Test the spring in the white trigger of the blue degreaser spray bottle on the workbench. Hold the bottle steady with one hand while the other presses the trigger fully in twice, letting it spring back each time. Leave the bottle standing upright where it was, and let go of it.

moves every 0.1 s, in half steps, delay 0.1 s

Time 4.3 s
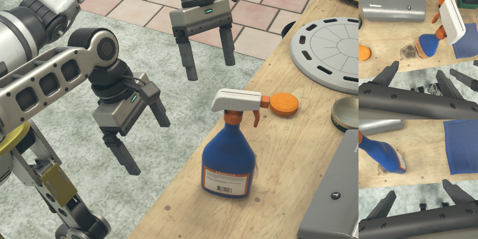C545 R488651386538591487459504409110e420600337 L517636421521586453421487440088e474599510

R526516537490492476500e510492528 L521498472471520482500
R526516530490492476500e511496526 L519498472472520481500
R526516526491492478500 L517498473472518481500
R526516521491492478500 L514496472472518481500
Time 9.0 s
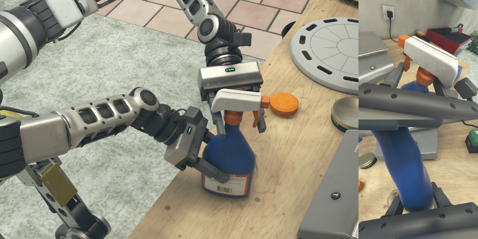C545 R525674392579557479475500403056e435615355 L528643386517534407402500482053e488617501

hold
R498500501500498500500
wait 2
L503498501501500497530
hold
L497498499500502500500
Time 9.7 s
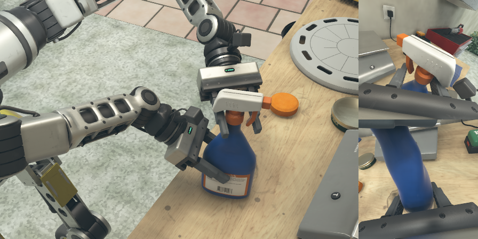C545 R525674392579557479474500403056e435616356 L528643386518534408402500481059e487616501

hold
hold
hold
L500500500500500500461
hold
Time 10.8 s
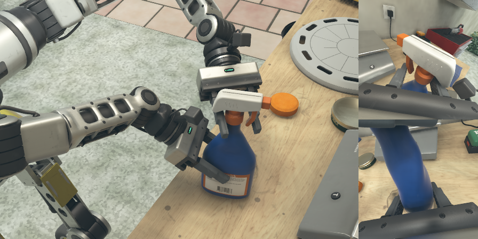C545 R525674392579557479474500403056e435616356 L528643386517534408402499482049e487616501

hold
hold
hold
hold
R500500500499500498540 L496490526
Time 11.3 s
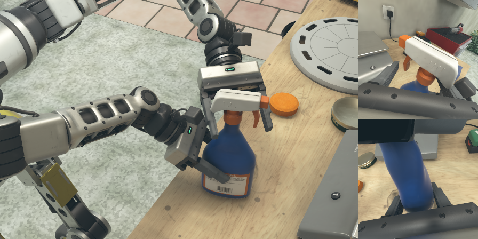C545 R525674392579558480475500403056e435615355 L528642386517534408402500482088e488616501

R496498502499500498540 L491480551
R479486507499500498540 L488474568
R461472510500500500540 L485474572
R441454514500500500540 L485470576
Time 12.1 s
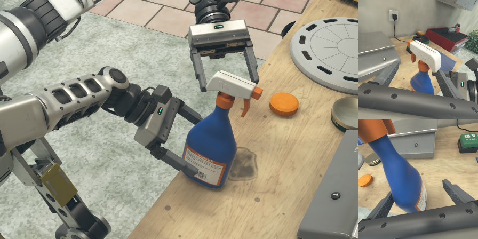C545 R511665396579557480475500403110e429604351 L524635409517535408402501482088e475624521

R451468512
R473482507 L502502499
hold
R501500502
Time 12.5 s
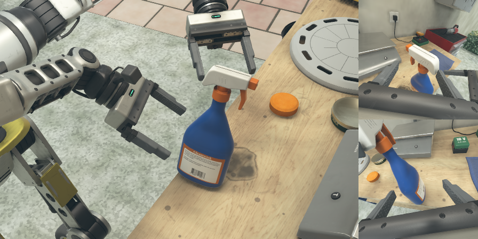C545 R498655399579557479475500403110e425597350 L523632414517534408402500482088e473626523

hold
hold
hold
R500502515495504504490
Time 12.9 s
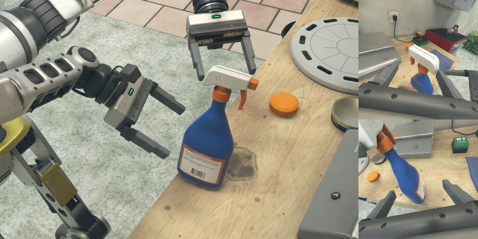C545 R498655399579557479475500403110e425597350 L523632414516534407402500482088e473626523

R501504532491510510500
R502508540487514516500
R508514534486516519500
R521526519487514516500
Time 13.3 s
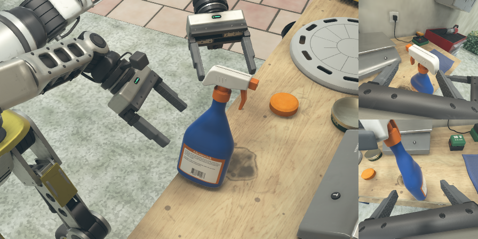C545 R499657405572562469468491406100e428598359 L523632414516534408402500482088e473626523

R535540507491510510500e526544541
R549550488495504504500e528558514
R557554476e522554501
R548546475e516542497
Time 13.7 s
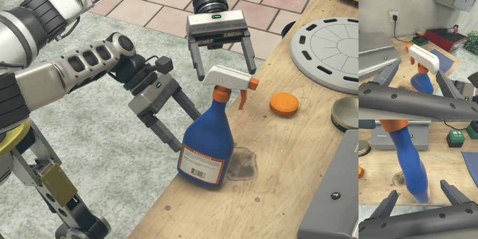C545 R507666405565565461463483409100e434606369 L523632414516534408402500482088e473626523

R535534481e513538495
R523522488500500500500e509536492
R516514491e506526493
hold
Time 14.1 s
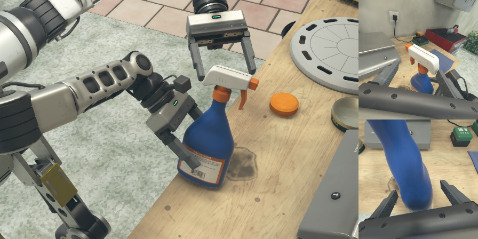C545 R514672402565565461463483409100e437615368 L523632414516534408402500482088e473626523

hold
R500500500
hold
R502500499500500500460
R500500500500500500460
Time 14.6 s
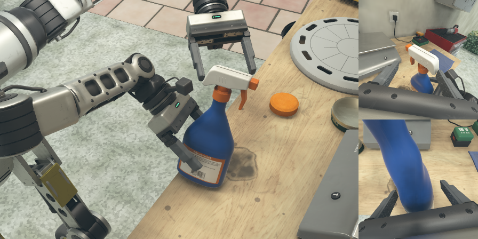C545 R515673401565565461463483409100e437617367 L523632414516534408402500482088e473626523

R500500500500500500460
R500500500500500500478
hold
hold
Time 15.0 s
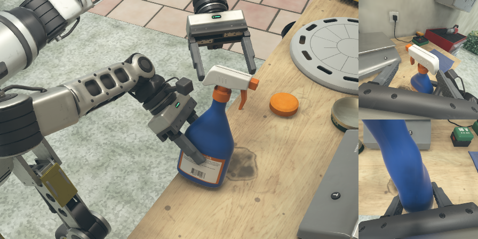C545 R515673401565565461463483409056e437617367 L523632414516534408402500482088e473626523

hold
hold
R507490495503496497500
R516482487506492493500
R533482471511488485500
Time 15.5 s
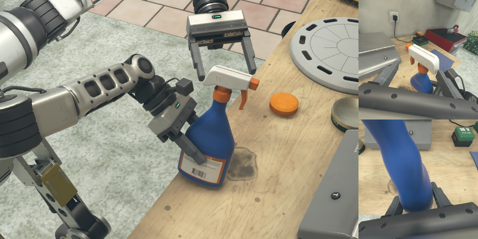C545 R515672401567565464465485408056e437616367 L523632414517534408402500482088e473626523

R543488462516484480500
R537498465516484480500
R526504474511488485500
R514512487505494491500
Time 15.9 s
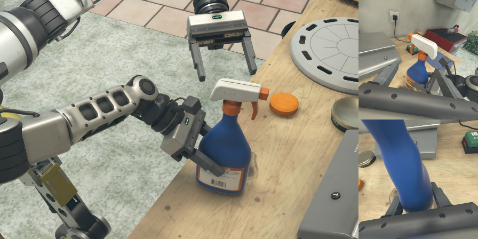C545 R523672394578559478474498403056e435617356 L523632414517534408402500482088e473626523

R507512495502498495500
R502506499501498497500
hold
hold
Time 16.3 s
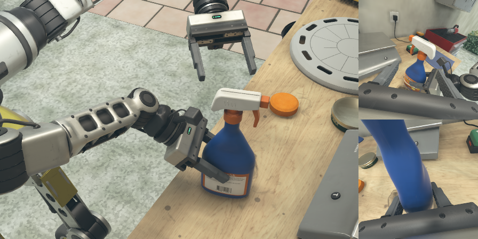C545 R525674392580557481476501403056e435619353 L523632414517534408402500482088e473626523

hold
R499502498498500501540
R499502498498500501540
R498502501500500500536
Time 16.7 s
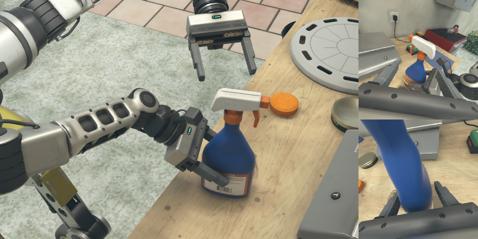C545 R525674392580557481476501403089e435619352 L523632414517534408402500482088e473626523

hold
R500502500
hold
hold
hold
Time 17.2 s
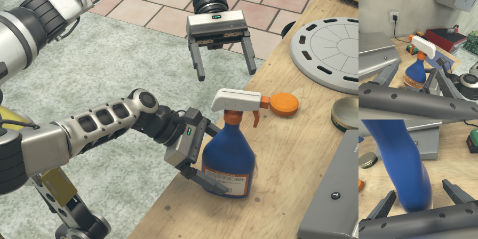C545 R525674392580557481476501403110e435619352 L523632414517534408402500482088e473626523

R481486506
R459472511
R439456515
R429450517
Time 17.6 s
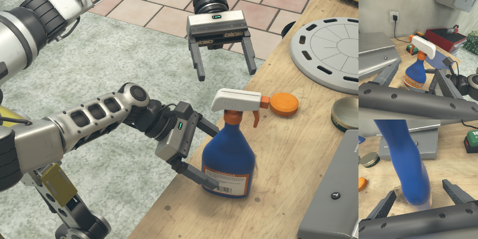C545 R519670394580557481476501403110e433617351 L523632414517534408402500482088e473626523

R423446518
R423448518
R435456515
R451466512
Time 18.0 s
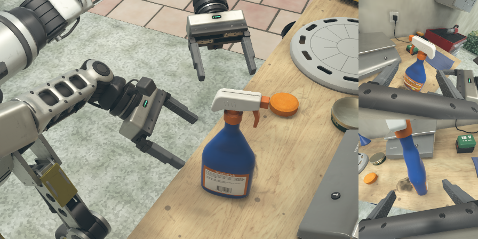C545 R503659398580557481477501403110e429606347 L523632414517534408402500482088e473626523

R472480505
hold
hold
hold
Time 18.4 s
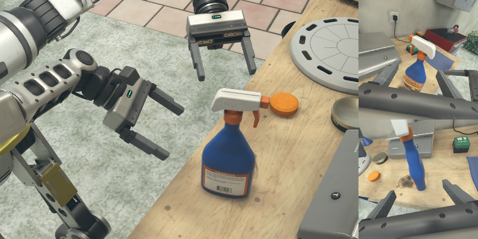C545 R498656399580557481476501403110e426602346 L523632414517534408402500482088e473626523

hold
hold
hold
hold
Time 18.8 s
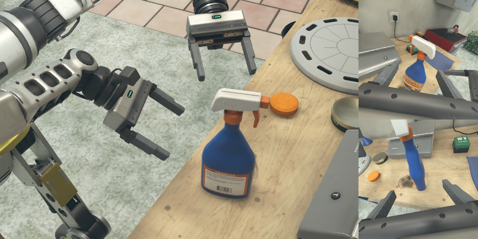C545 R498656399580557481476501403110e426602346 L523632414517534408402500482088e473626523

hold
hold
hold
hold
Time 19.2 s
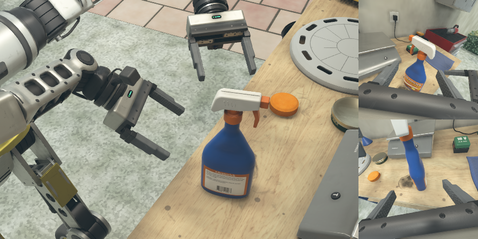C545 R498656399580557481476501403110e426602346 L523632414517534408402500482088e473626523

done
